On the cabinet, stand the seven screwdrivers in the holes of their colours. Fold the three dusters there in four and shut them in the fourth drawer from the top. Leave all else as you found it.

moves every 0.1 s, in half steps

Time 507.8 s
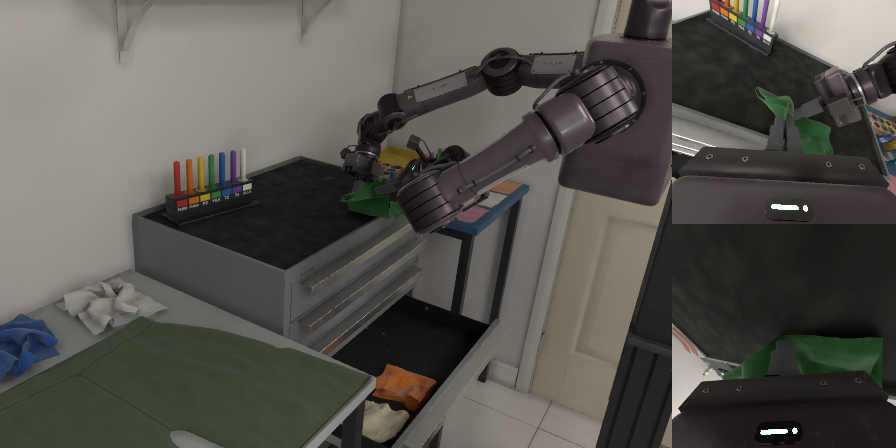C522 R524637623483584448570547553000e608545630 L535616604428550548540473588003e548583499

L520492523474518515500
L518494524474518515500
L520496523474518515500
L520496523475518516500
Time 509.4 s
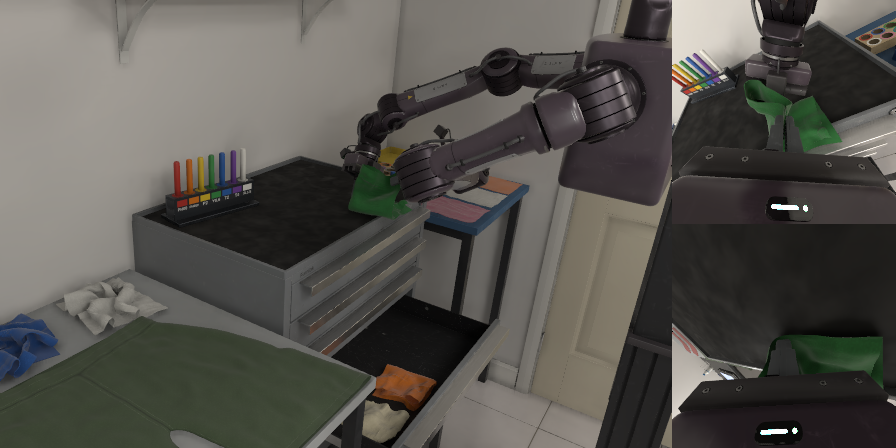C522 R524637623483584448570547553000e608545629 L546616621428550548569543558003e547576516

hold
hold
hold
R504498500 L504500503496504505500
R504496503 L507502505490506508500
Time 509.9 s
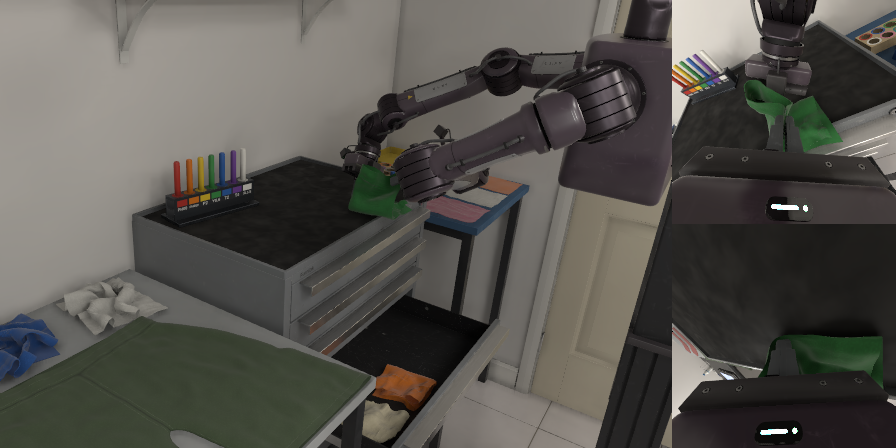C522 R524636623483584448571547553000e608545630 L546617621428550548569544557003e547575517

R503490505 L508504507488508511500
R504484507 L510506510484512516500
R502478517 L513508511480514518500
R499478528 L514510513478516519500
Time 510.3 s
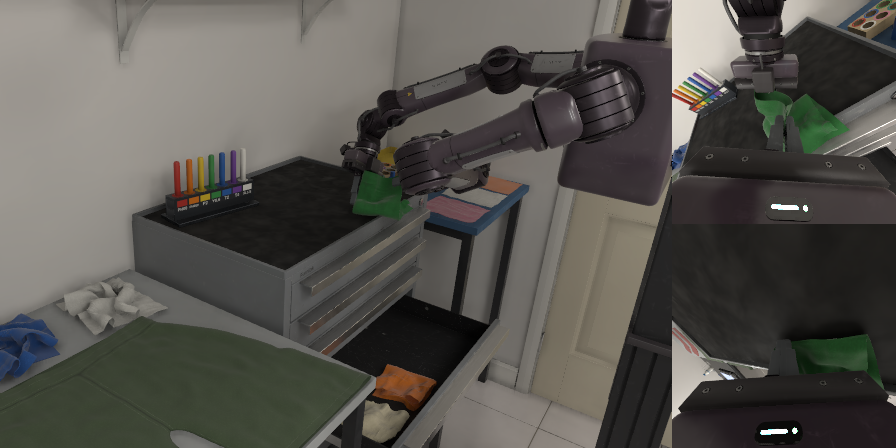C522 R523635625483584449571547553000e608544630 L548618623427548548568556547003e547573521

R498480529 L511512512479516521500
R499486523 L511514512479516521500
R502486520500502500500 L510514510479514521500
R504486520500504500500 L510514510479514521500
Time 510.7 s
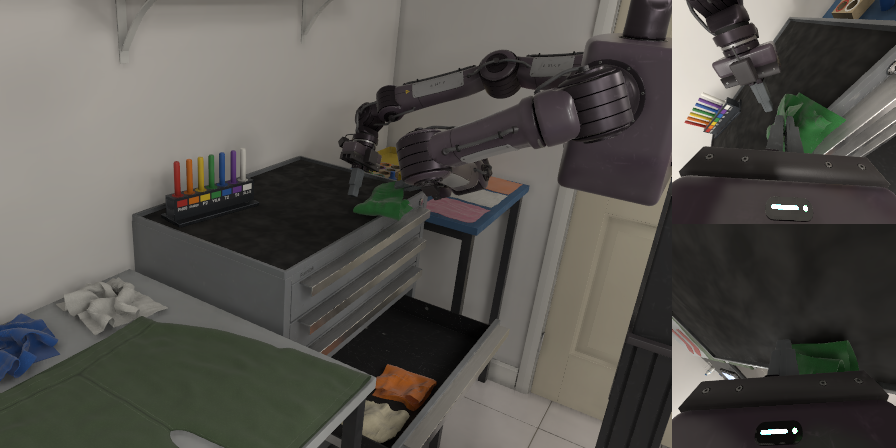C522 R522631632483584449571547553000e607546628 L550622627425544550561575526003e548571526

R509486520500506500500 L509514509479514523500
R511486517500506500500 L509516509479514523500
R511486517501508502500 L508518507479514523500e508488523
R512488518501508502500 L506518506480512522500e508486523
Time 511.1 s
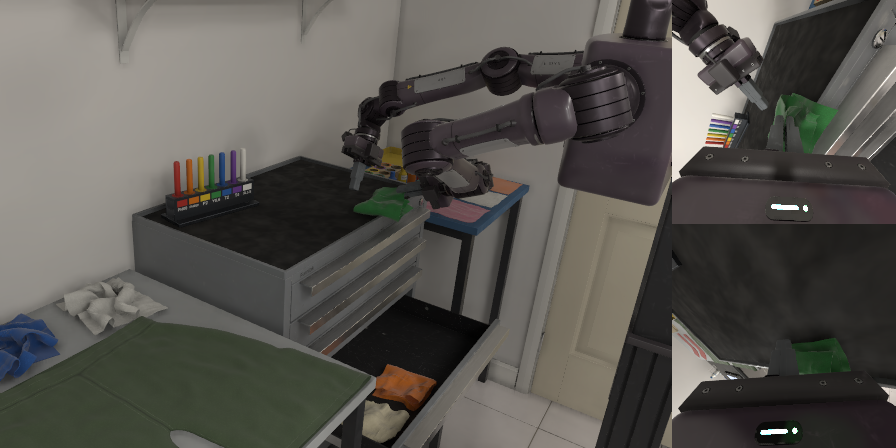C522 R523628637480584449573547550000e608544631 L552625629423539551550586509003e550567532

R512488518500506500500 L506518503479512521500
R510488518500506500500 L504518500478512522500
R510488515500508500500 L502516499481510520500
R509490509500506500500 L502512499486508517500
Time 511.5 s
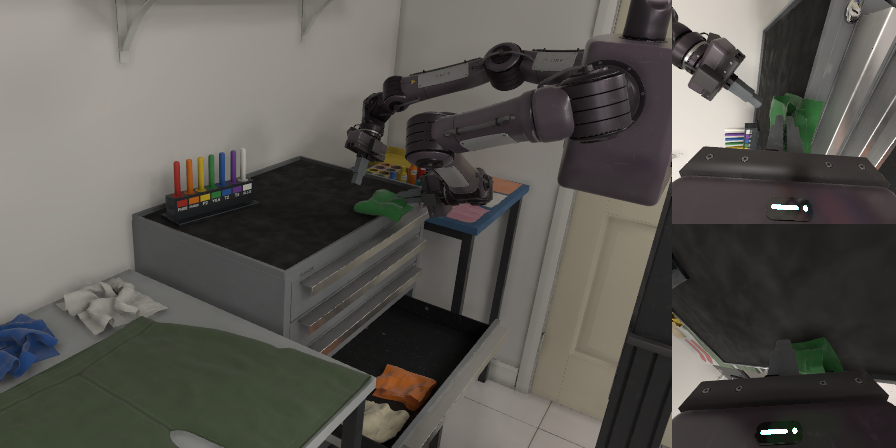C522 R524626642477584451576547545000e611542634 L552630630422534552533594489003e552565536

R508494507 L502508499489506513500
R506494503501502502500 L502504499493504508500
L501502497497502504500
hold
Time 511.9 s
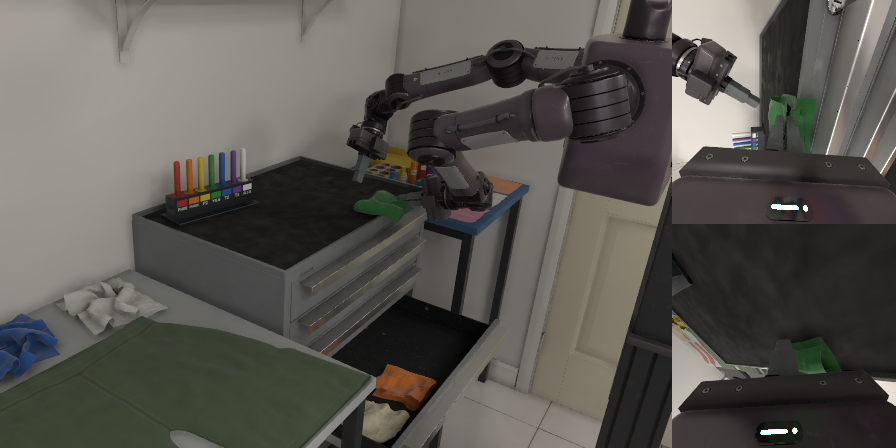C522 R525625644475584451576548544000e612541636 L553632630421531553526595483003e554565538

R504498495
hold
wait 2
R505496493
L502498495
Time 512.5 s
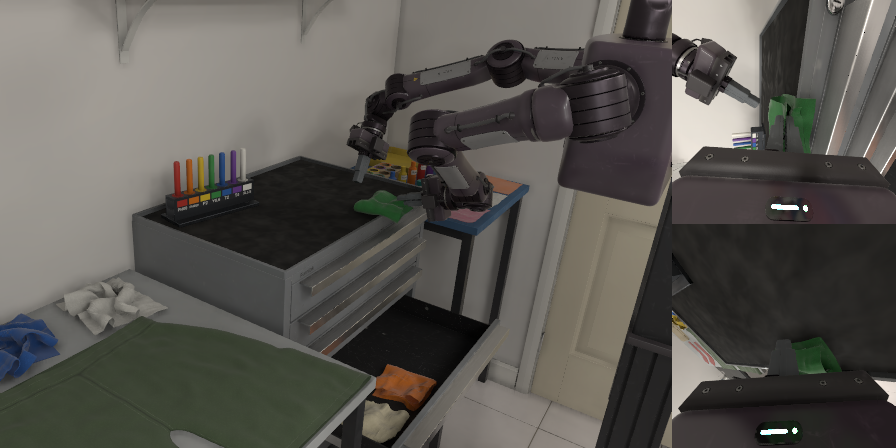C522 R525625644476584451576548544000e612540636 L553632630421531553526595483003e554565538

hold
R504498495
hold
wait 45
R505496493502506495500
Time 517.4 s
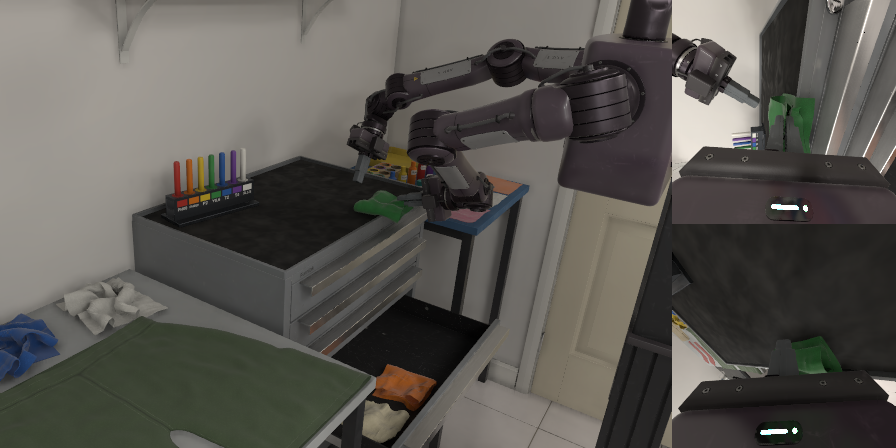C522 R525625644476584451576548544000e612540636 L553631630421531553526595483003e554565538

R506494490501514490500
R507492487502520487500
R508492486500526484500
R509492484500528484500
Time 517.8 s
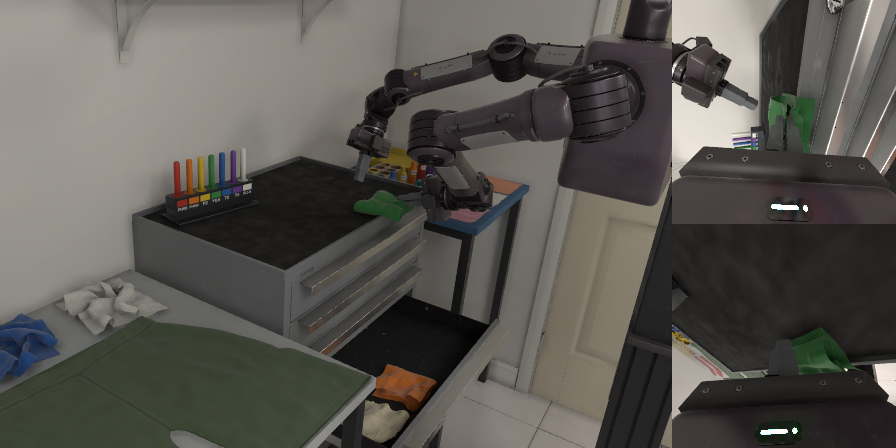C522 R526624642477586455586540532000e613537636 L553631630421531553526595483003e554565538

R510492485501528481500
R508490486501528481500
R507492484502528483500
R508494482502528483500
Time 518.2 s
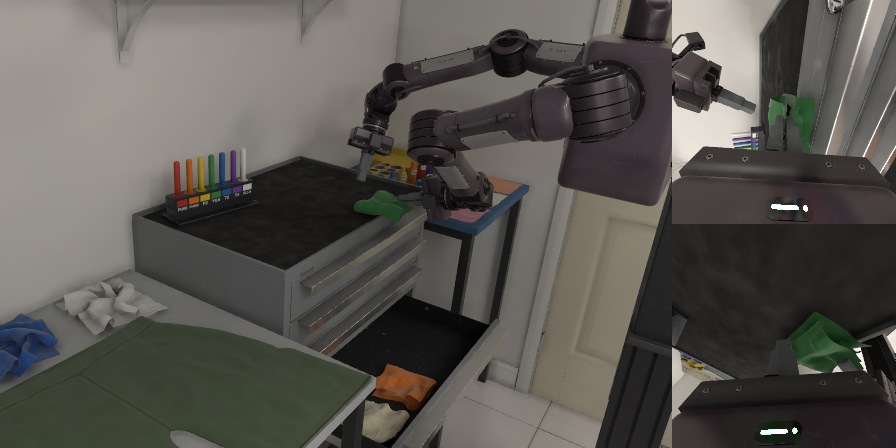C522 R527623639480590461596527512000e613534636 L553631630421531553526595483003e554565538

R509494484502528483500
R513494482502528483500
R514498481505528484500
R516500480506530485500
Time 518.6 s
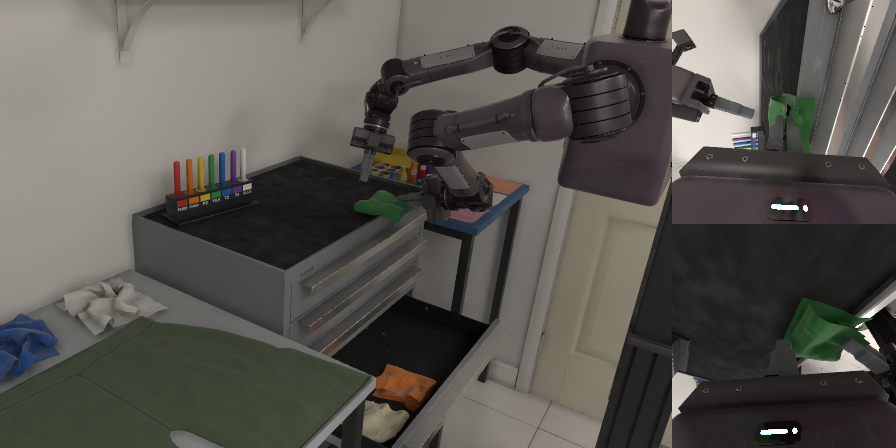C522 R529622636483593467599514491000e613532636 L553631630421531553526595483003e554565538

R517502477506530485500
R517504477506528485500
R517504477506528485500
R518504479506530485500
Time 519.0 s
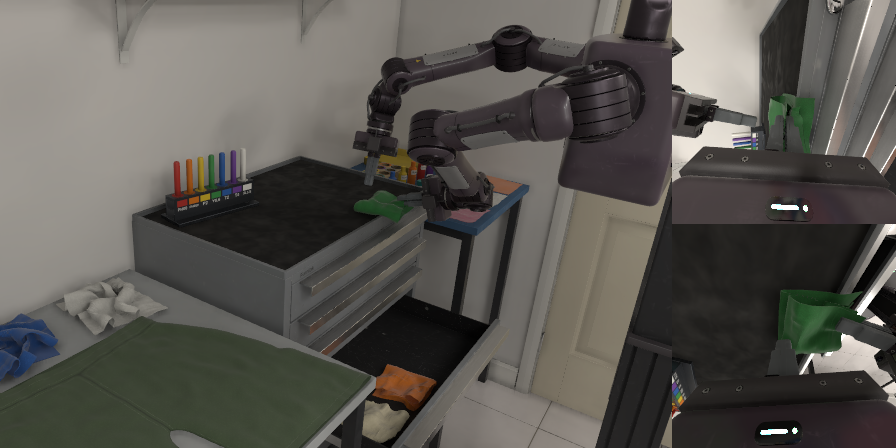C522 R532623632487596474595504469000e614532637 L553631630421531553526595483003e554565538

R518506479507528487500
R515520482505522488500
R511534487502516492500
R505538493
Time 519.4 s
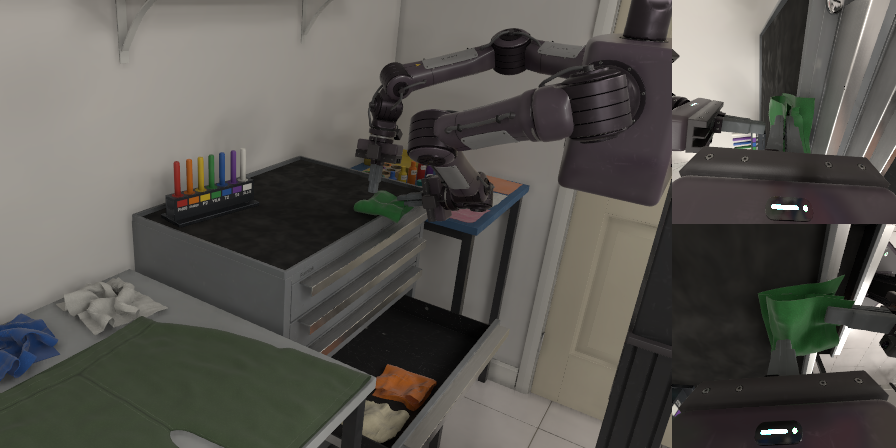C522 R535628629491597479588498452000e613534636 L553631630421531553526595483003e554565538

R501536497
R501532497
R503526496
R502516499
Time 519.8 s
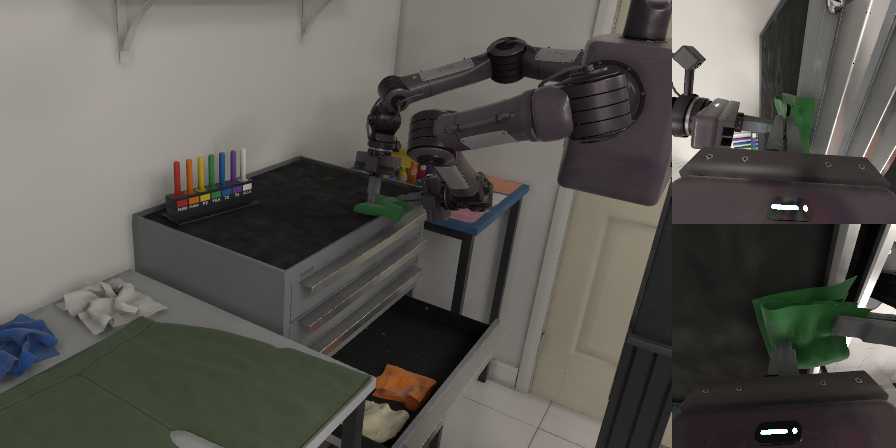C522 R535635629491597479588497452000e611539635 L553632630421531553526595483003e554565538

R502512499
R503506496
hold
hold
L501498497500500500510
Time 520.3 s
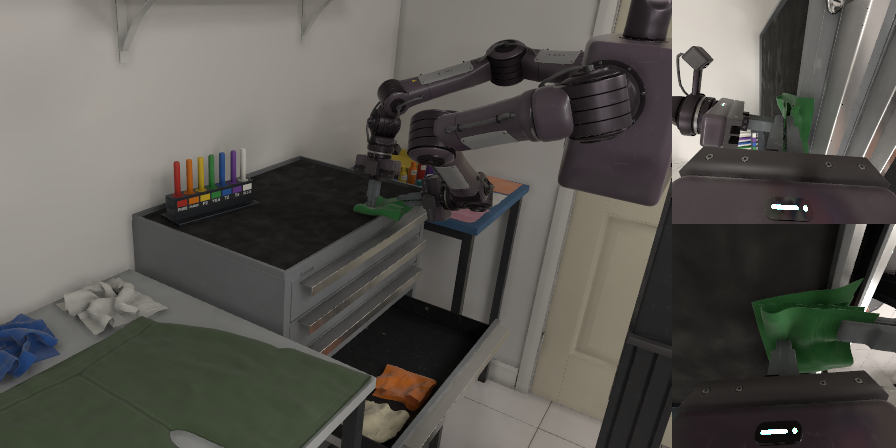C522 R535637629491597480588498452000e611540634 L553631630421531553526595483003e554565538

L501498497500500500509
hold
hold
hold
hold
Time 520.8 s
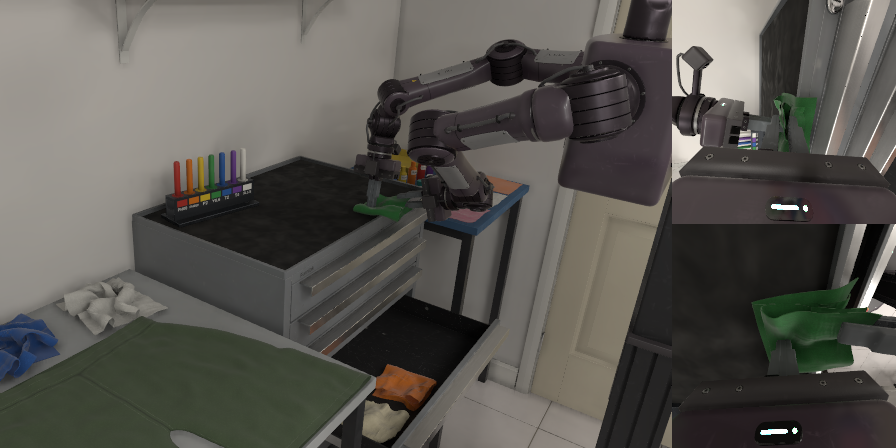C522 R535637629491597480588498452000e611540634 L553631630421531553526595483012e554565538

hold
hold
L506500494500500500505
L513498491500500500508
L521494484
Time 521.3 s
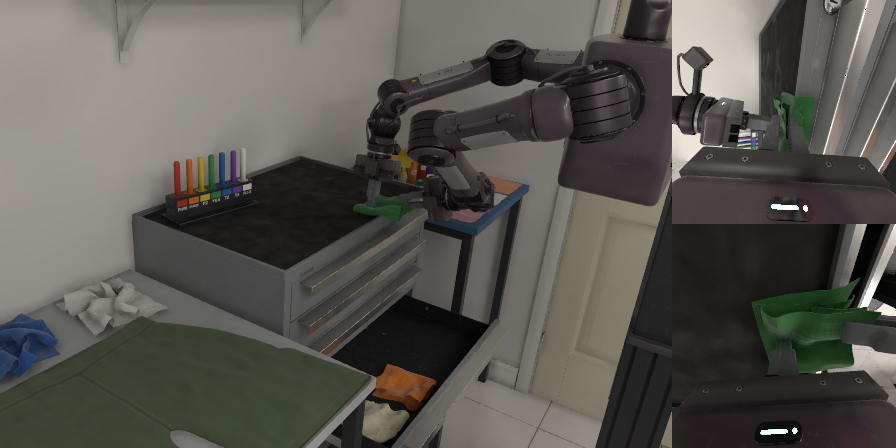C522 R534637629491597480588498452000e611540634 L554632629421531553526595482012e554565538

L526490481501500502512
L526490481
L528492480500498500515
L524500478501496502500
